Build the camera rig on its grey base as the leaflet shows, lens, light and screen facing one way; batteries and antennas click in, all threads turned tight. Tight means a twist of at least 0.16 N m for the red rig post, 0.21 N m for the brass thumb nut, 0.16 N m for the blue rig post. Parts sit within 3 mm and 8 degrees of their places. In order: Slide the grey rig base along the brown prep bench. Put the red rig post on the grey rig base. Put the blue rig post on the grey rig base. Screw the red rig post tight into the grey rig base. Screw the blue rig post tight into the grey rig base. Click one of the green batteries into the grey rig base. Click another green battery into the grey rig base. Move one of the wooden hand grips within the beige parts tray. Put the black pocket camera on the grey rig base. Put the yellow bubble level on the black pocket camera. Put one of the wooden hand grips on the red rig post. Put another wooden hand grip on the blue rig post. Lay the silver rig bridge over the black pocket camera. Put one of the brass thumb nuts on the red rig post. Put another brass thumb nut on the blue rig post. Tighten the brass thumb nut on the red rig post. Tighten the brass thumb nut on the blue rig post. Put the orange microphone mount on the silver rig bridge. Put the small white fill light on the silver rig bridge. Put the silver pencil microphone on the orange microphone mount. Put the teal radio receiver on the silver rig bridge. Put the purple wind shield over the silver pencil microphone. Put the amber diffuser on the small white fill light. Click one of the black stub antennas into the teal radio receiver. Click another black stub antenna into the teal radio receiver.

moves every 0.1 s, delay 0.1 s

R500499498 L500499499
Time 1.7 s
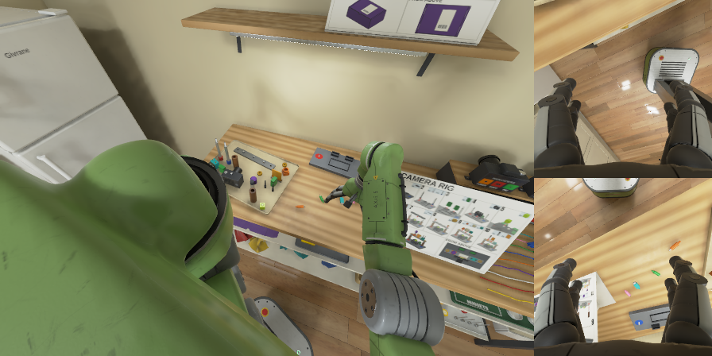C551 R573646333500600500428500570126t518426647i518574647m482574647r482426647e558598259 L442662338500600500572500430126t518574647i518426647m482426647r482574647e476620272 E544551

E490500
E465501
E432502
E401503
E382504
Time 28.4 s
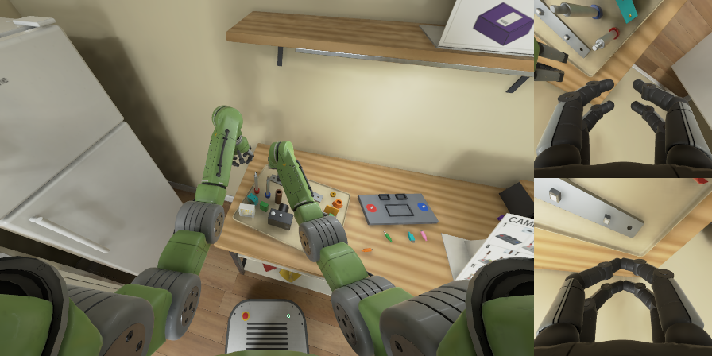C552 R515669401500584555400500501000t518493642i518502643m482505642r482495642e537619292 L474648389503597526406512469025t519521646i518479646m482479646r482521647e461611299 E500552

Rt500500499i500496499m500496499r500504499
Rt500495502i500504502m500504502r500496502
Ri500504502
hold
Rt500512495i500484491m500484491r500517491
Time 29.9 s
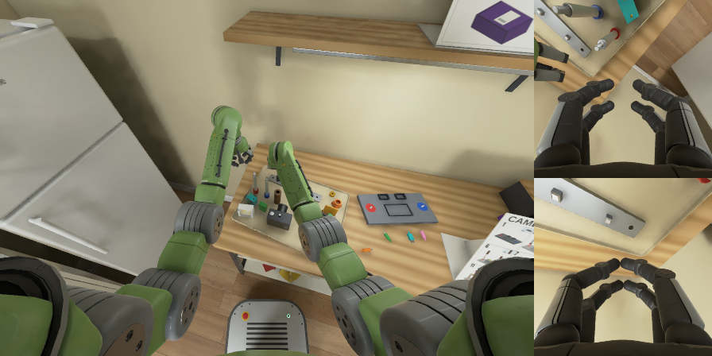C552 R515669401500584555400500500004t518487644i518507645m482508644r482492644e537619292 L474648389504597526406512469025t519521646i518479646m482479646r482521647e461611299 E500552

Rt500526485i500465474m500466476r500534475
Rt500529481i500463468m500462470r500538469
Rt500521488i500472479m500471480r500530479
Rt500514493i500480487m500480488r500521487
Rt500507497i500488494m500489495r500513494
Rt500499500i500498500m500498500r500503499
Rt500495502i500504503m500504503r500497502
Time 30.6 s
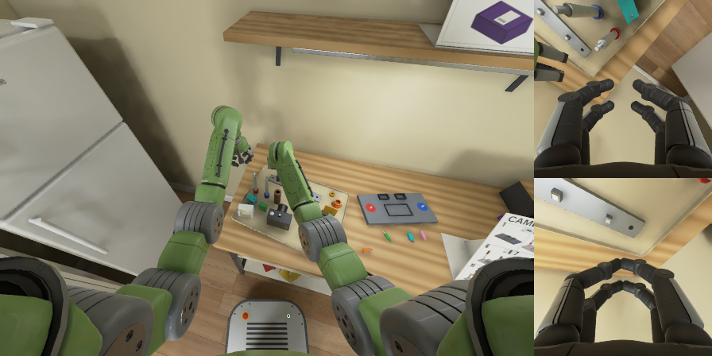C552 R515669401500584555400500500000t518492643i518503643m482505642r482494643e537619292 L474648389504597526406512469025t519521646i518479646m482479646r482521647e461611299 E500552

Rt500496501i500504502m500504502
hold
Rt500512495i500484491m500484491r500517491
Rt500525486i500467476m500467477r500533477
Rt500529482i500462468m500462469r500538469
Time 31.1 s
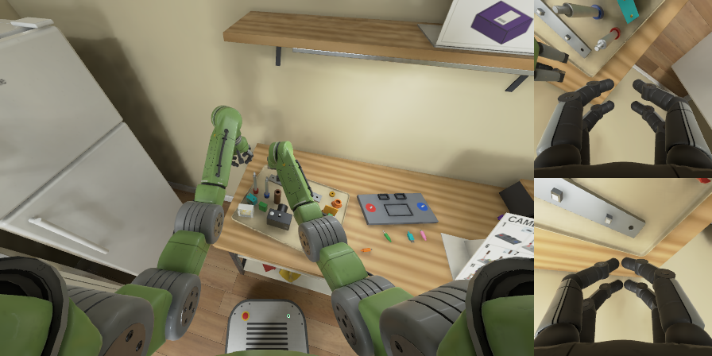C552 R515669401500584555400500500000t518491643i518502644m482506643r482495643e537619292 L474648389504597526406512469025t519521646i518479646m482479646r482521647e461611299 E500552

Rt500521487i500470477m500469478r500530478
Rt500514492i500478485m500478486r500521486
R504499498t500507496i500487492m500487493r500513493 L504500497498501500500
R518500495500503500500t500500499i500496498m500496498r500503498 L520501492489503502500
R531501493500505500500t500495502i500504502m500504502r500496502 L534502488482504503500
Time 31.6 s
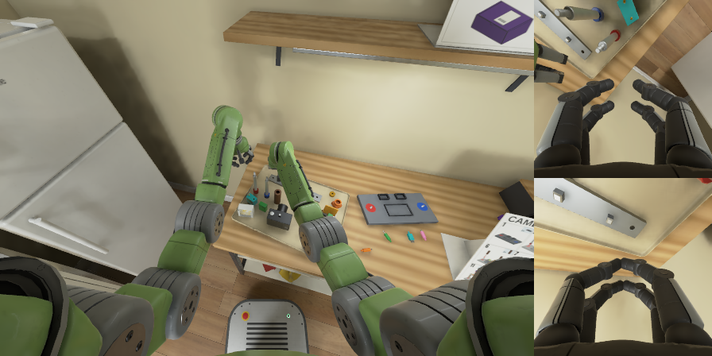C552 R521669400502584555400500503000t518491642i518503644m482506643r482494643e539619291 L480649387503599515405507471025t519521646i518479646m482479646r482521647e464608302 E500552

R530501495500505500500 L532501489483504503500
R521501496500504500500 L522501492488503502500
R509500497t500507498i500491496m500490496r500510496 L510500495494501501500
Rt500520489i500473482m500472483r500527483 L501499497
Rt500530481i500461467m500461469r500539469
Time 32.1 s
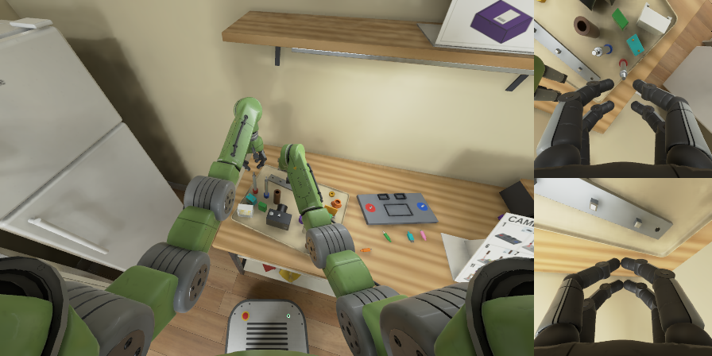C552 R527670398504584555400500508000t518492643i518502643m482505643r482495643e541621288 L487650383500600500404500473025t519521646i518479646m482479646r482521647e469597309 E500552

Rt500525484i500467473m500467474r500534474
R500499499t500517490i500475483m500475483r500526483
Rt500510494i500483490m500484490r500517490
R502500500t500504498i500492496m500493496r500508496
Rt500497501i500502501m500502501r500498501
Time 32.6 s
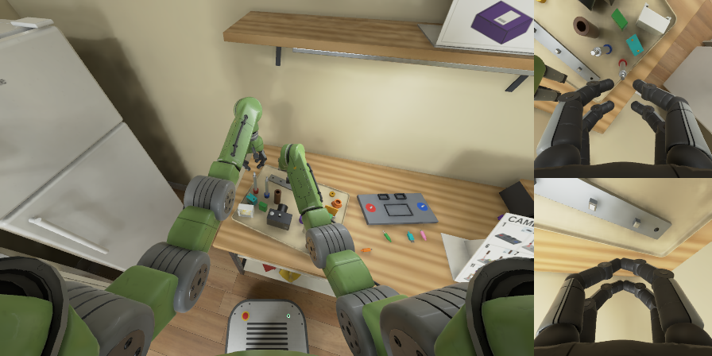C552 R528670399504584555400500508000t518492643i518502643m482506642r482495643e541621289 L487650384500600500404500473025t519521646i518479646m482479646r482521647e469597309 E500552

Rt500496501i500504502m500503502r500496502
hold
Rt500505497i500493496m500492496r500508496
Rt500519490i500474483m500474483r500526483
Rt500529482i500462468m500463469r500538469
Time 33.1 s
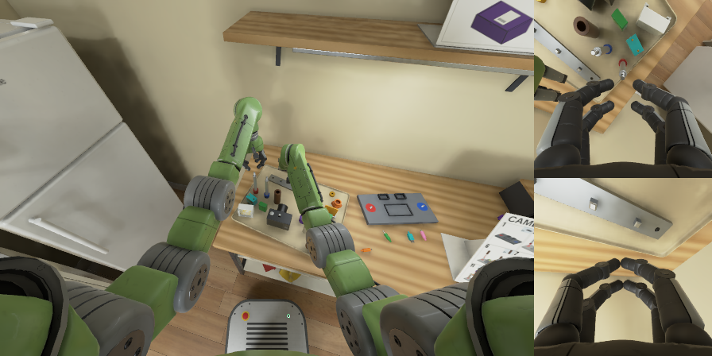C552 R528670399504584555400500508000t518492642i518502643m482505642r482495642e542621289 L487649384500600500404500473025t519521646i518479646m482479646r482521647e469597309 E500552

Rt500523486i500468475m500469476r500532475
Rt500516491i500476484m500477485r500523485
Rt500509495i500484491m500486492r500515492
Rt500502499i500493497m500495498r500506498
Rt500495502i500503503m500504503r500497503
Rt500495502i500504503r500496503
hold
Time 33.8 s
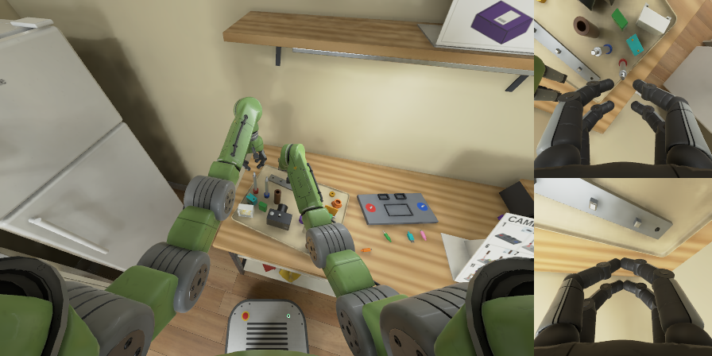C552 R528670399504584555400500508000t518489644i518505645m482508644r482493644e541621289 L487649384500600500404500473025t519521646i518479646m482479646r482521647e469597309 E500552

Rt500505498i500493496m500492497r500508496
Rt500520491i500474483m500474485r500526484 L500505498
Rt500530482i500462468m500461471r500539470 L500517498
Rt500526483i500466471m500465472r500536472 L500526498
Rt500518489i500473480m500473481r500528481 L500529498
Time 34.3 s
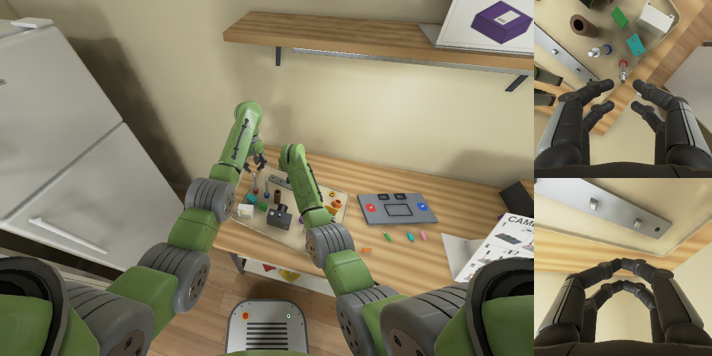C552 R528670399504584555400500508000t518493643i518502643m482504643r482495643e541621289 L487656384500600500404500473025t519521646i518479646m482479646r482521647e469601309 E500552

Rt500511493i500481488m500481488r500520488 L500526499
Rt500504498i500490495m500490495r500511495 L500521499
Rt500498501i500499500m500500501r500501500 L500514498
Rt500496501i500504502m500503501r500497501 L500506498501500500500
Rt500496501m500503501r500497501
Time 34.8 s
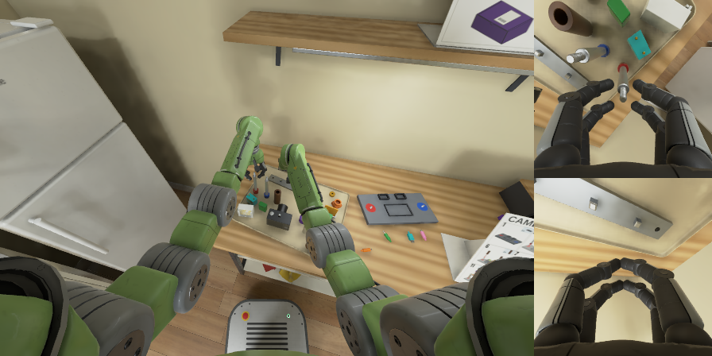C552 R528670399504584555400500508000t518490644i518504644m482507644r482493644e541621289 L487666384500600500404500473025t519521646i518479646m482479646r482521647e469605308 E500552

L500499498
Rt500511495i500485492m500485492r500515492
Rt501524487i500469478m500469479r500531479
Rt501529481i500462467m500462469r500538469
Rt500522486i500470476m500469477r500531477
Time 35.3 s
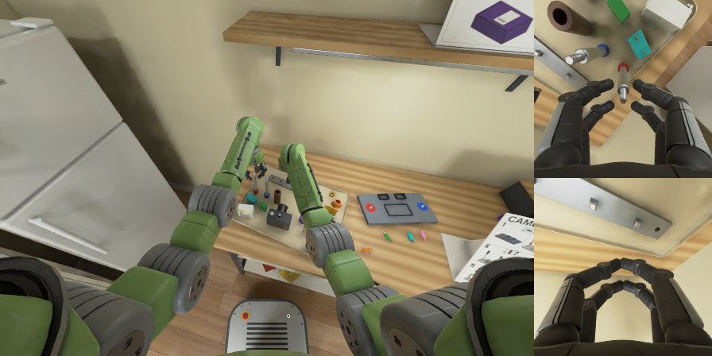C552 R528670399504584555400500508000t518493642i518503643m482505642r482495643e541621289 L487666384500600500404500474025t519521646i518479646m482479646r482521647e469605308 E500552

Rt500515492i500477485m500477486r500523486
Rt500508496i500486492m500486493r500514493
Rt500501499i500495498m500496498r500505498
Rt500495502i500504502m500504502r500496502
hold
Rt500497501
Rt500501500i500499500m500498500r500502500 Lt500497500i500502500m500503500r500496500
Rt500499501i500503501m500502501r500498501 L500500498t500496500i500504500m500505500r500495500
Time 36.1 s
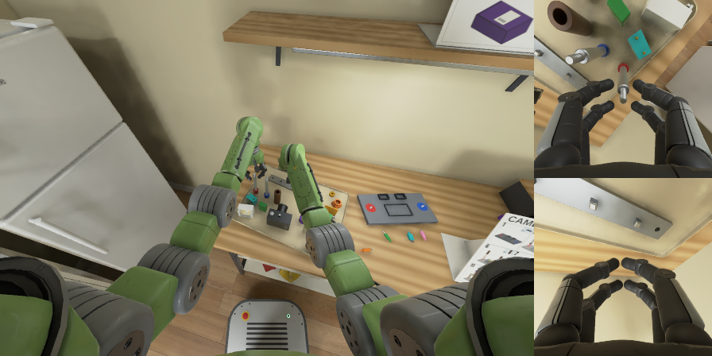C552 R528670399504584555400500508002t518488644i518506645m482508644r482492644e541621289 L487666384500600500404500474025t519520646i518480646m482480646r482520647e469605308 E500552

Rt500492502i500512502m500511502r500489502 Lt500496500r500495500
Rt500488502i500518502m500516502r500484502 L500500499t500496500i500504500m500505500r500495500
Lt500496500i500504500m500505500r500495500
Rm500507501r500493501 Lt500496500i500504500m500505500r500495500
Rt500499500i500503500 Lt500496500i500504500m500505500r500494500
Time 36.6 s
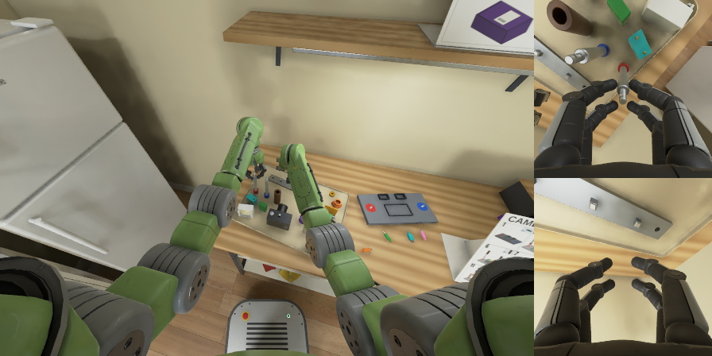C552 R528670399504584555400500508030t518477646i518523647m482523646r482477647e541621289 L487667384500600500404500474013t519514647i518485646m482488647r482512647e469605308 E500552

Lt500501500i500499500m500505500r500494500
Rt500501501i500499500m500499500r500501500 Lm500505500r500494500
Lm500505500r500495500
Lm500505500
Rt500501500m500499500 Lt500486494i500519492m500518490r500481489
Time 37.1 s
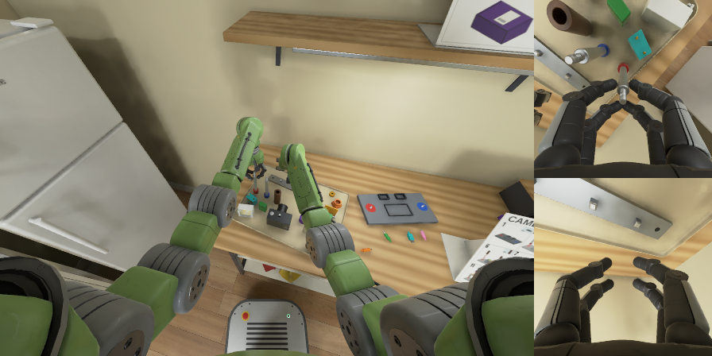C552 R528670399504584555400500508028t518478647i518522647m482522647r482478647e541621289 L487667384500600500404500474015t519515647i518484646m482493647r482506648e469605308 E500552

Rt500501500i500499500m500499500r500501500 Lt500474487i500536480m500533477r500466476
Lt500497499i500504499m500507497r500493497
Rm500499500 Lt500486494i500521491m500523488r500476487
Lt500474485i500536477m500537473r500462472
R497496496498501500500 L500494498t500469480i500542469m500544464r500456463
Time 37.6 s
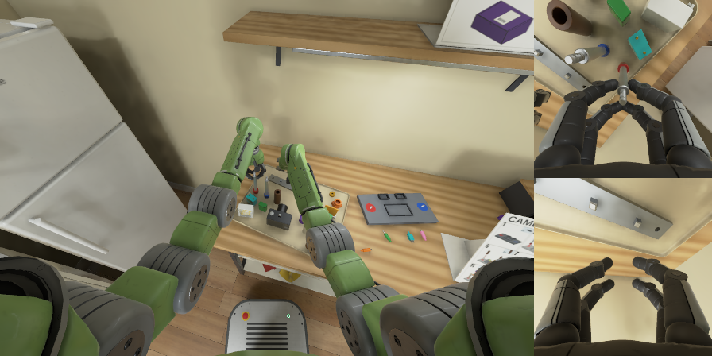C552 R528670399504584555400500508027t518479647i518521647m482521647r482479647e541621289 L487667384500600500404500474009t519513646i518487646m482495646r482504646e469605308 E500552

R484485486489503501500 L500474498i500542470
R471474476481506502500 L496455500m500543465r500457464
R466468471477507503500 L483455505500497500500t499470482
R466469471476507504500 L469465509500494500500
R467471473477507504500 L461478513499492500500
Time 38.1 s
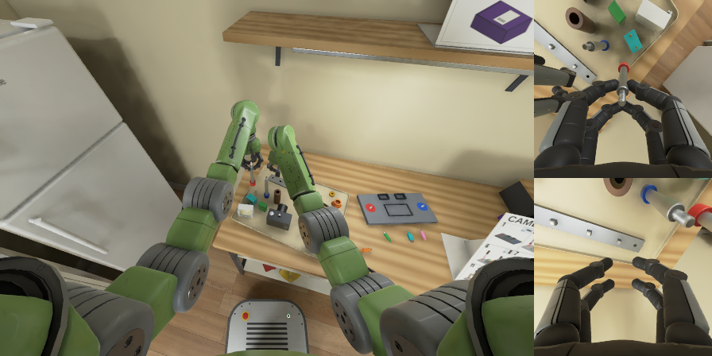C552 R512657385504598521402499519027t518479647i518521647m482521647r482479647e534607298 L478648387500600501405500468008t518511645i518487645m482495646r482504646e466597310 E500552

R471474476480506504500 L460487515499492500500
R478480481484505503500 L468492512500494500500e485492511
R486486487489503502500 L479495506501496500500e490497508
R494492492 L491497501e496499504
R500496495498501501500 L499497498500499501500
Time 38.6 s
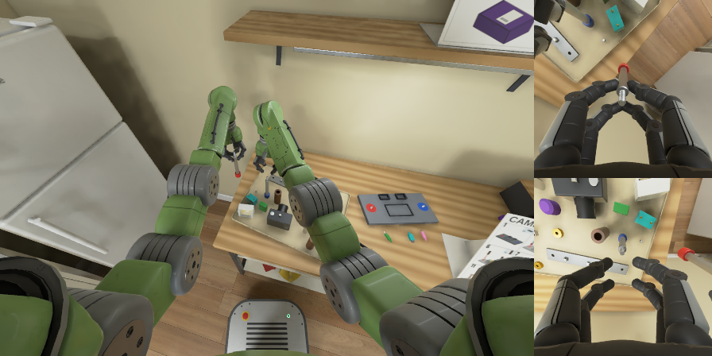C552 R504649377501600501403500525027t518479647i518521647m482521647r482479647e530594304 L466645391501600500408501460008t518511645i518487645m482495646r482504646e460592314 E500552

R502499497
hold
hold
hold
R500500498
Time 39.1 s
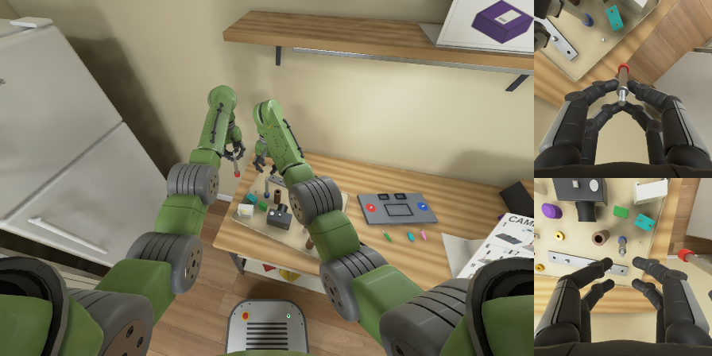C552 R503649378500600500403500526027t518479647i518521647m482521647r482479647e529594304 L466645392500600500409500460008t518511645i518487645m482495646r482504646e460592315 E500552

hold
hold
R501501498
R501512497
R501524497500499500500
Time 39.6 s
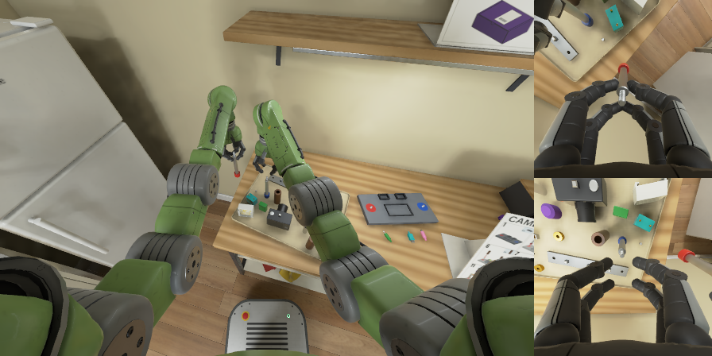C552 R503653377500600500403500526027t518479647i518521647m482521647r482479647e529595304 L466645392500600500409500460008t518511645i518487645m482495646r482504646e460592315 E500552

R500529498e500512500
R500528498e500509499
R501524498e500510501 Le500498502
R501518498e500509501 Le500497502
R501509498
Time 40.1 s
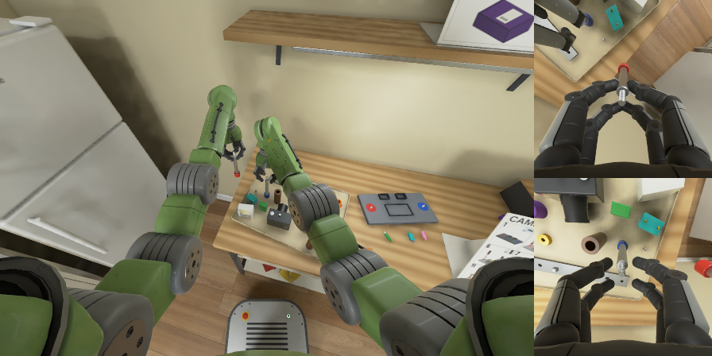C552 R503665377500600500403500525027t518479647i518521647m482521647r482479647e530601304 L466644392500600500409500460008t518511645i518487645m482495646r482504646e460591314 E500552

hold
R500500498
hold
R501499499t500503500i500496500m500497500r500503500
R501500500t500506500i500494500m500495500r500505500 Lt501471482i499542470
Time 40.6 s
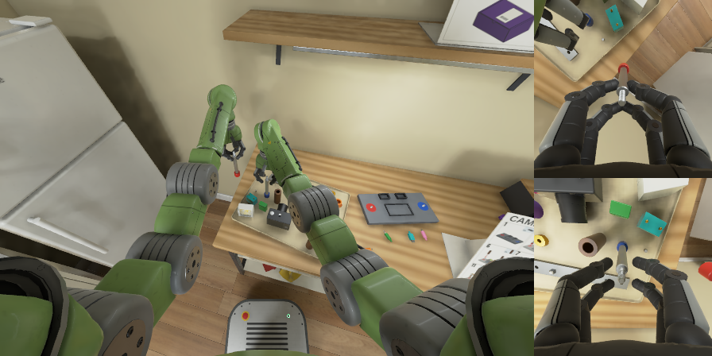C552 R503666377500600500403500525024t518480647i518520647m482520647r482480647e530601304 L466644392500600500409500460008t518511645i518487645m482495646r482504646e460591315 E500552

Rm500495500r500505500 Li499542470
R501500499t500506500i500494500m500495500r500506500 Li499542470
Rt500506500i500494500m500495500r500506500 Li499542470
Rt500506500i500494500m500495500r500506500 Li499542470
Rt500500499i500499499m500495500r500506500 Li499542470
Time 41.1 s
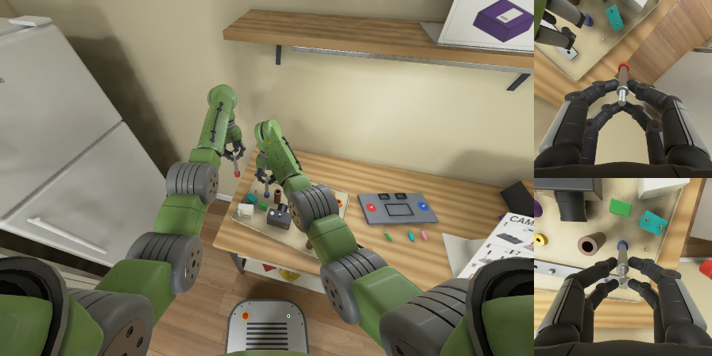C552 R503666377500600500403500525013t518486648i518515648m482513647r482487647e530601304 L466644392500600500409500460008t519511645i518487645m482495646r482504646e460591315 E500552

Rm500495500r500506500
Rm500495500r500506500
Rm500495500r500506500
Rm500497500r500502500
Rt500513495i500481492m500483491r500518490
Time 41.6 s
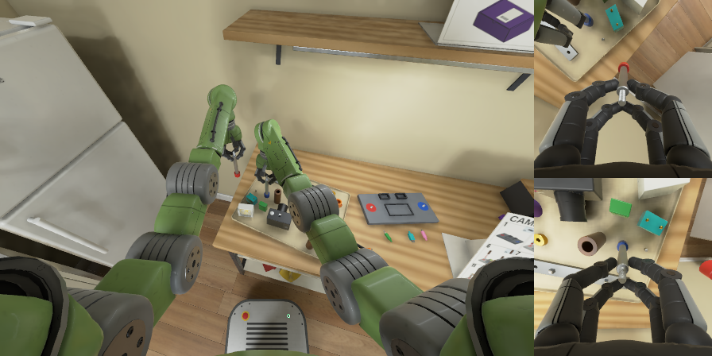C552 R503666377500600500403500525014t518485647i518515647m482508647r482494647e530601304 L466644392500600500409500460008t519511645i518487645m482495646r482504646e460591314 E500552

Rt500525487i500465479m500467477r500533476
Rt500533480i500455468m500458465r500542464
Rm500460467r500541466
Rt500526485i500463476m500465475r500535474
R501494498t500520490i500470484m500473483r500528482 L501498496500498500500
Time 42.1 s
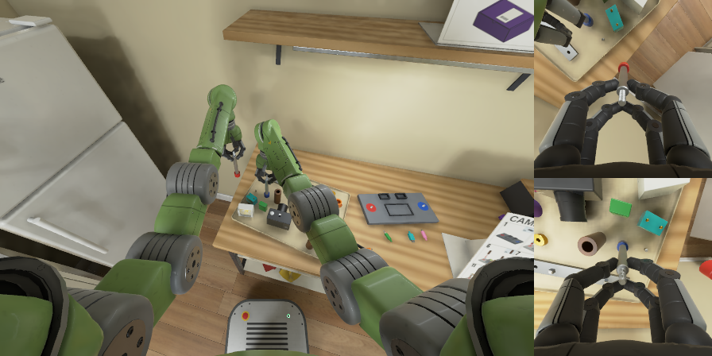C552 R503666377500600500403500525009t518488646i518512646m482505645r482496645e530601304 L466644391500600500409500459008t519511645i518487645m482495646r482504646e460591314 E500552

R501472498t500514494i500478490m500481490r500520489 L505498488500485500500
R503450498500497500500 L511497478500471500500
R512447498500485500500t500516493i500475488m500478488r500523487 L513497473500466500500
R522457497500473500500t500520490i500471484m500473483r500527483e510481501 L513497472500465500500e504506479
R528472497500466500500t500523488i500467481m500469480r500531479e513493502 L513497473500465500500e504507482
